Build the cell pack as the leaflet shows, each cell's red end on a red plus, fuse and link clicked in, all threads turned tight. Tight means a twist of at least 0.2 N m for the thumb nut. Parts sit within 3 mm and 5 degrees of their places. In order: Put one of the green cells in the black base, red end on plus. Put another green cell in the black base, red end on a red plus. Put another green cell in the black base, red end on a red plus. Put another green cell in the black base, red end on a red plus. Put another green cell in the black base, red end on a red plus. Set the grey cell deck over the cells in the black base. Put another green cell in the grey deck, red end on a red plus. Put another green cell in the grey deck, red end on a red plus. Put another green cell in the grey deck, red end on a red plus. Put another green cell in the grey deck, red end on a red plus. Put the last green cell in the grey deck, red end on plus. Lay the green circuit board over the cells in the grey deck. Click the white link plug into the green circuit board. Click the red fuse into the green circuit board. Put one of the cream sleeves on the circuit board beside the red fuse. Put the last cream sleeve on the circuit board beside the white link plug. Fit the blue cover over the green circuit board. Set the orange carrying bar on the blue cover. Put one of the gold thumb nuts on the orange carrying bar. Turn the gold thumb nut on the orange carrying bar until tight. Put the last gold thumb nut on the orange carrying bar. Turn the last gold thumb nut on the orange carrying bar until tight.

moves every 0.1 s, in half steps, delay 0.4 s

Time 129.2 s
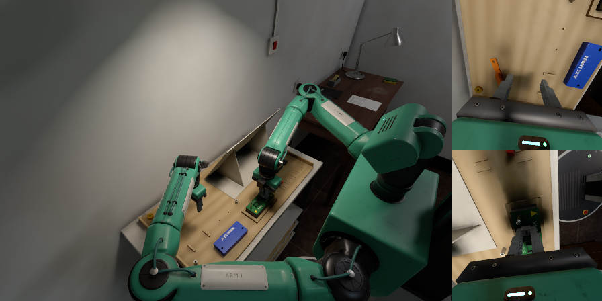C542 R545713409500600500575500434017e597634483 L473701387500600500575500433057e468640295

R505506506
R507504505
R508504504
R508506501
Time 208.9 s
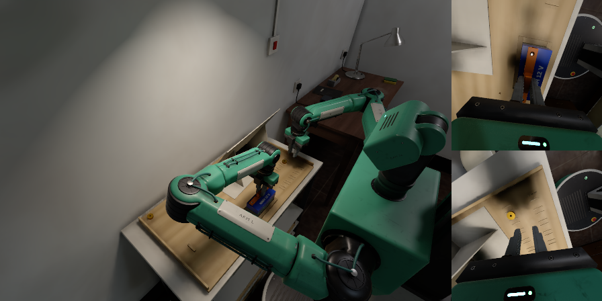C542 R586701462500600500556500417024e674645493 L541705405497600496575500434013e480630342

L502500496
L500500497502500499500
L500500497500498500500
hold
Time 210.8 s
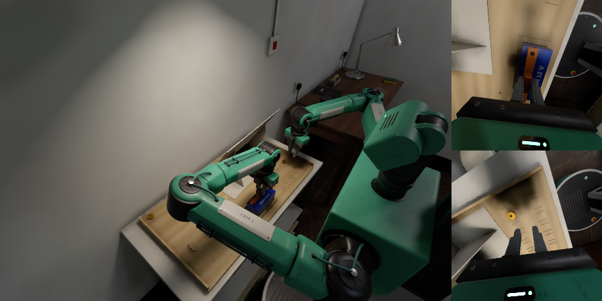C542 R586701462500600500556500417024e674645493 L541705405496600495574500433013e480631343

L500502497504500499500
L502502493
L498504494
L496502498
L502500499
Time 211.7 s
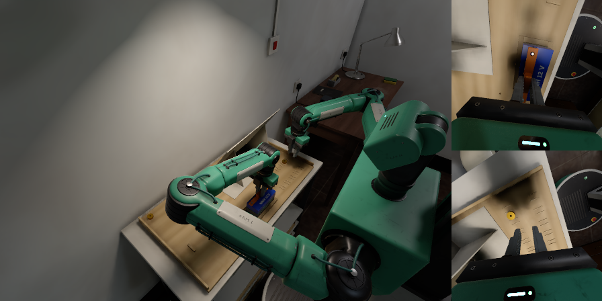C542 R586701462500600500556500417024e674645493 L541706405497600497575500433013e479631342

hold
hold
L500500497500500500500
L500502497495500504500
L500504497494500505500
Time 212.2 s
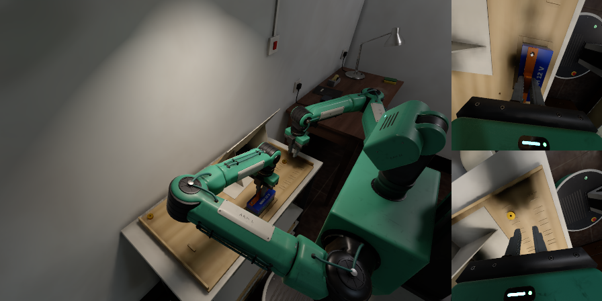C542 R586701462500600500556500417024e674645493 L541707405496600496575500433013e480631343

hold
hold
L500498497500500500500
hold
hold
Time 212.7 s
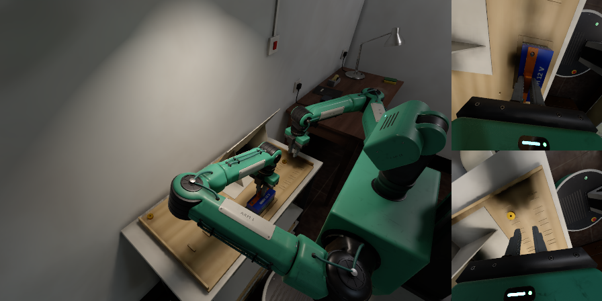C542 R586701462500600500556500417024e674645493 L541707405495600494575500433013e480631344

hold
L500498497500500500512
hold
hold
hold
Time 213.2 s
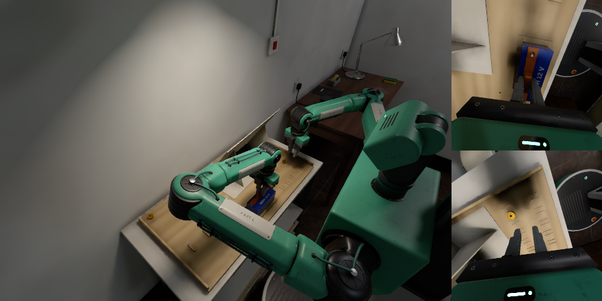C542 R586701462500600500556500417024e674645493 L541707405495600494575500433013e480631344

R500494503500494500515 L500480497
R498494510500486500500 L498460494500500503500
R500506518500474500500 L484450484
R499522524500460500500 L470452470500500500500
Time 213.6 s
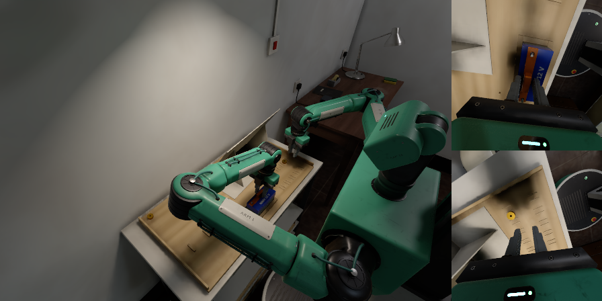C542 R586701462500600500556500417024e674645493 L541707405495600494575500433025e480631344

R496532529503446500500 L445468452
R493538529503436500500 L422486440e465500404
R491540526500434500500 L403500443503500497500e464510392
R488540523500438500500 L390504456505500496500e470518392
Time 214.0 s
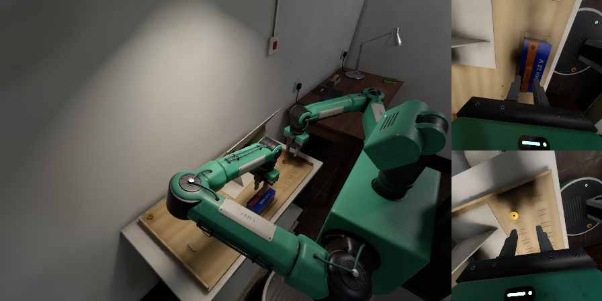C542 R585702465500600499567500426039e674645493 L539699403493600494575501433025e480627342

R490536516502452499500 L385506471505500496500
R495530509503468500500 L381506482505500496500
R498516504501484502500 L379506486505500496500
L380506488505500496500
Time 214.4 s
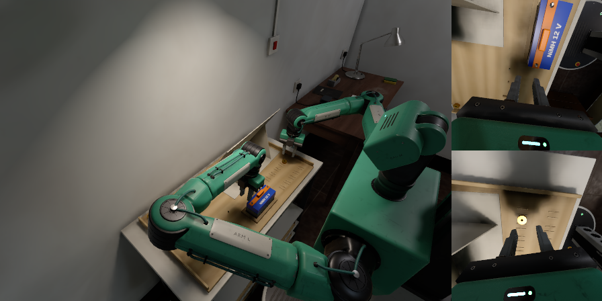C542 R584709471500600500591500458039e675648493 L524696394495600495575500433025e473627322

R500498497 L385504490505500496500e497516456
R500498497500500500500 L390506490
L417510491
L444514492501498502500
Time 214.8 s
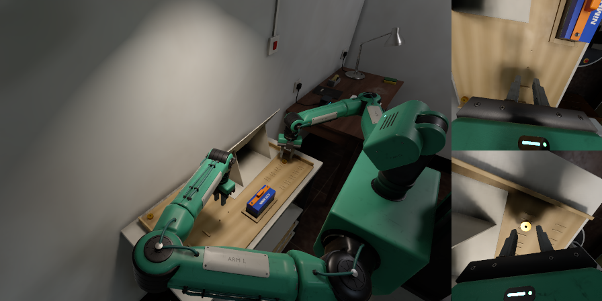C542 R583716474500600500599500483039e674650493 L496698389499600499574500433025e469633303

L473508496
hold
L502498499
hold
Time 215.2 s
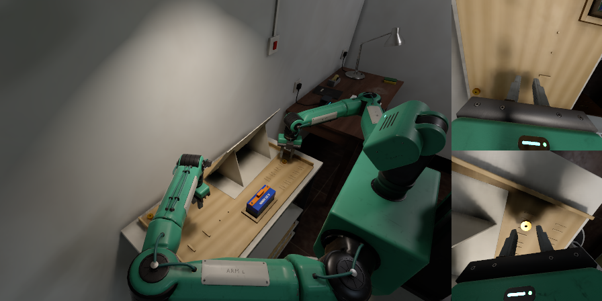C542 R582716474500600500599500483039e673650493 L475700387501600500575499433025e469636295

hold
hold
R500498497 L503498500
hold
R500498497
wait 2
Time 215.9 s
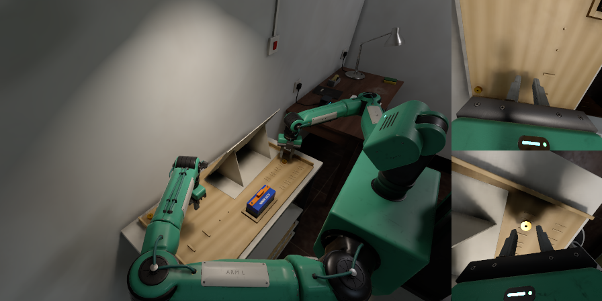C542 R582716474500600500599500483039e673650493 L473701387500600501575500434025e469637294

R497514497
R497530497
R497538497
R500536497e491506505 L502498499
R500522497e493502504
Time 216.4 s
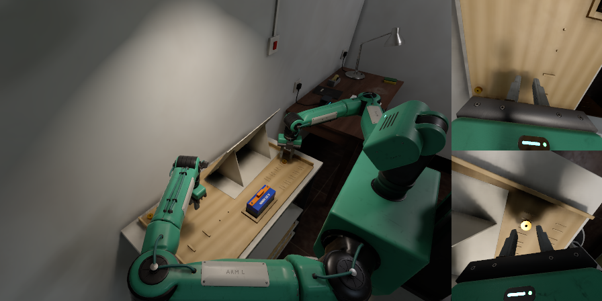C542 R582716474500600500599500483039e673650493 L473701387500600501575500434025e469637294

Re496500501
R502498499
hold
R502498499500500500479
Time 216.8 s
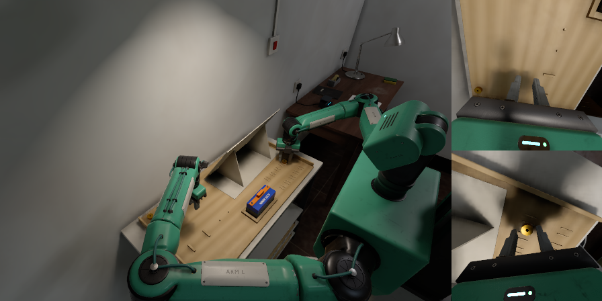C542 R582723473500600500599500483039e672652494 L473701387500600501575500434025e469637295

hold
hold
hold
hold
hold
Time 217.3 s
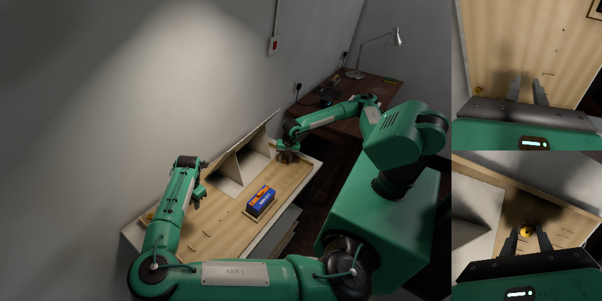C542 R582725473500600500599500483039e672652494 L473701387500600501575500434025e469637295

R493480485500488500490
R482462468500470500500
R468452446500448500500
R457452426500430500500e425478513
R452458420502420499500e412478513
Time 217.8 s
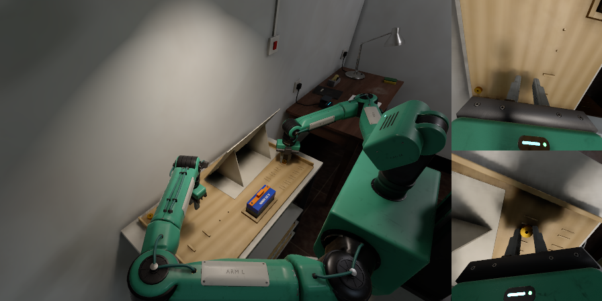C542 R582724473500600500599500484024e672652494 L473701387500600501575500434025e469637295

R453464422502416499500e412478510
R457462426500416500500
R461458431498416501500
R465458433500416500500
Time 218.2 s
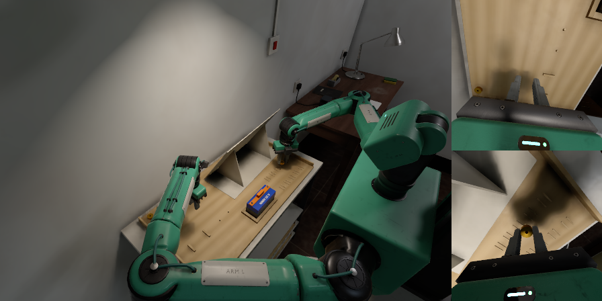C542 R574715461500600500597500525024e662648496 L473701387500600501575500434025e469637295

R465458433500416500500e422476494
R463464427500416500500e417474491
R460476421500416500500
R457488414500420500500
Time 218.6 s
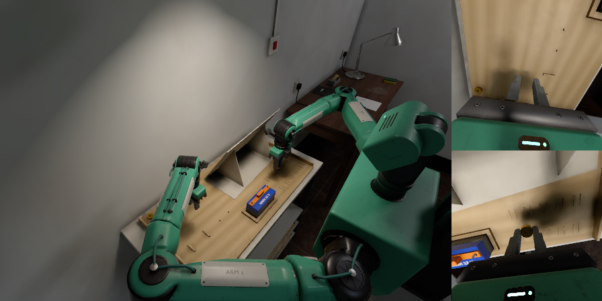C542 R566708448500600500569500572024e645644497 L473701387500600501575500434025e469637295

R457496414500424500500
R464506429498440501500
R476514450498460501500
R491510474500482503500e471500487
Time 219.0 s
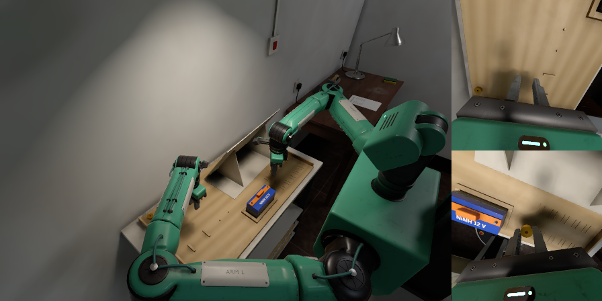C542 R556701430501600500507500600024e626639495 L473701387500600501575500434025e469637295

R498504491e491494495
R502498499500500500500
R503498500
hold
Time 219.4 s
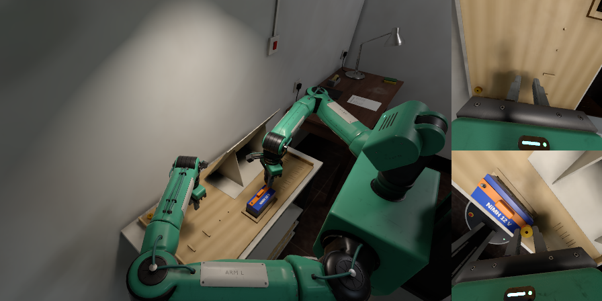C542 R549702417501600500468500595024e608641490 L473701387500600501575500434025e469637295

R503502500
R504506499
R503510497
R503510497
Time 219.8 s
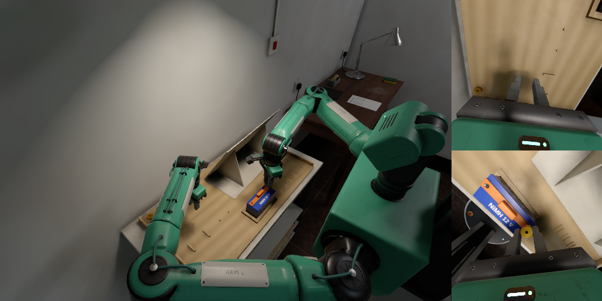C542 R549703416500600500468500595024e607639489 L473701387500600501575500434025e469637294

R502510499
R502512499
hold
R503504500
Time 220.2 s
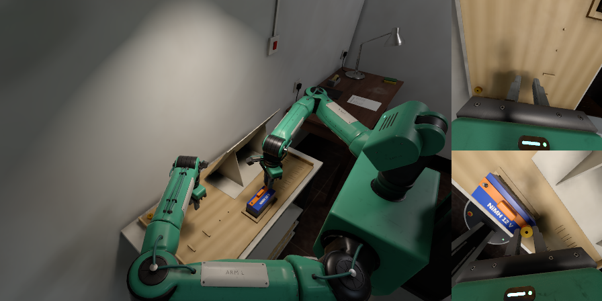C542 R549704416500600500468500595024e607640489 L473701387500600501575500434025e469637294

hold
hold
hold
R502504499500524500500
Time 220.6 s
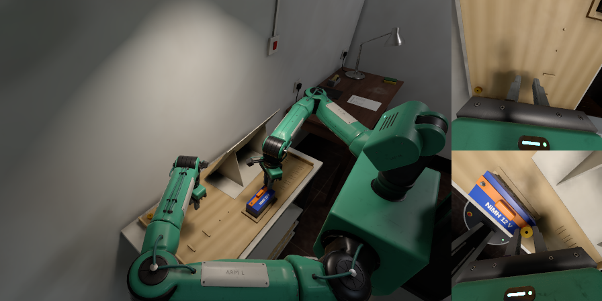C542 R549706416500600500468500595024e607641489 L473701387500600501575500434025e469637295

R503504500500552500500
R503504500500582500500
R503504500500604500500
R503504500500616500500e501496502
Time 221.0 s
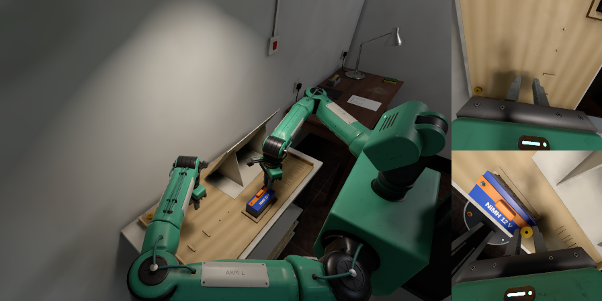C542 R549706416500600500469500595024e607641489 L473701387500600501575500434025e469637295

R503504500498618501500
R503504500498618501500
R503504500497618500500e503496500
R504504502497620500500
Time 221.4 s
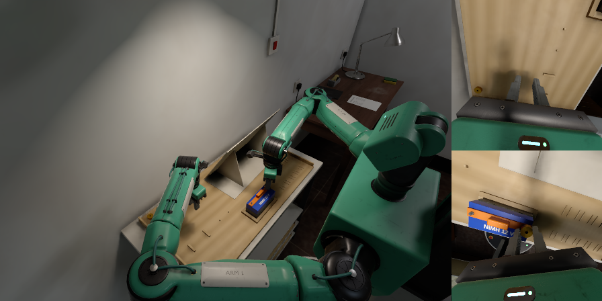C542 R549706416500600500522500598024e607641489 L473701387500600501575500434025e469637295

R504504502500620500500
R504504502500618500500
R503504500500618500500
R503504500500618500500e498498501
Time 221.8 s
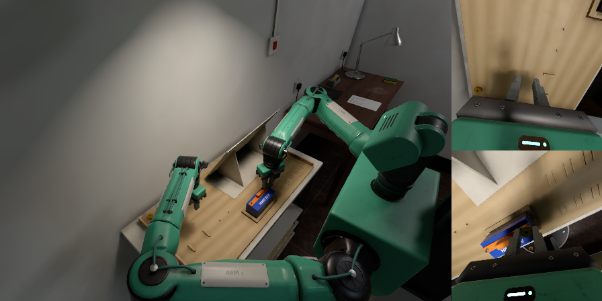C542 R549706416500600500593500537024e607640489 L473701387500600501575500434025e469637294

R506504501497620500500
R506504501497618500500e502496499
R506504501499618498500
R504504499499620498500
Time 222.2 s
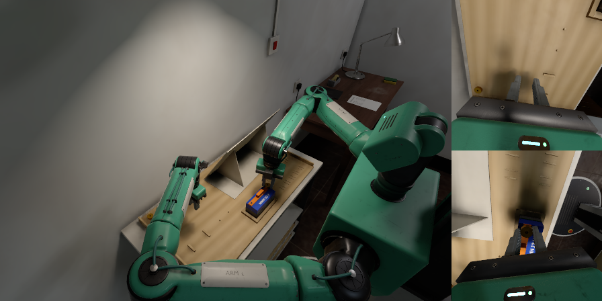C542 R549706416500600500589500454024e607639489 L473701387500600501575500434025e469637294

R506504498499620498500e499494498
R506506498499618498500
R506506498497618500500
R506506498497618500500e499500498
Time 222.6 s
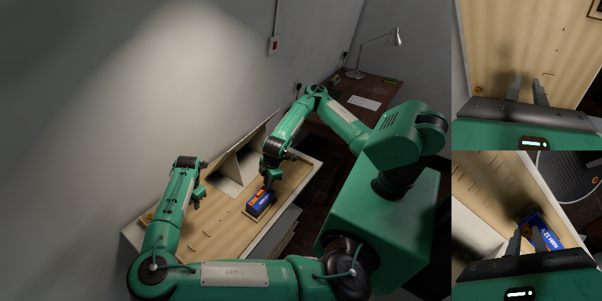C542 R549706416500600500523500403024e607637489 L473701387500600501575500434025e468637295

R505504496497620500500
R505504496497620500500e499494498
R505504496497616500500
R505504496497594500500
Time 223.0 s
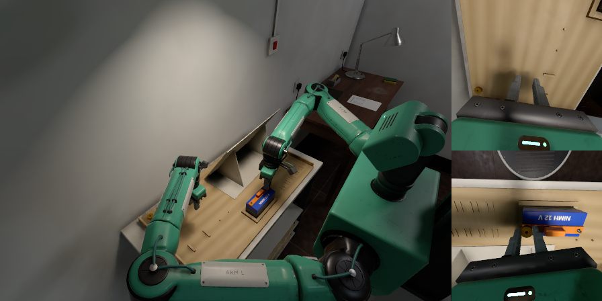C542 R549706416499600501442500419024e607636488 L473701387500600501575500434025e469637295

R502504496497568500500
R502504496497538500500
hold
hold
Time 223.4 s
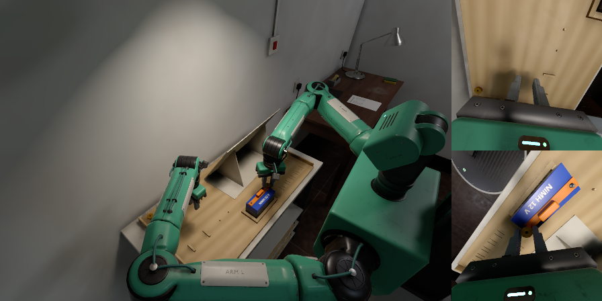C542 R549706416500600501402500481024e607634488 L473701387500600501575500434025e469637295

R503502497500476500510
R503498497500446500500e500500500
R502496499500416500500
R502496499500392500500
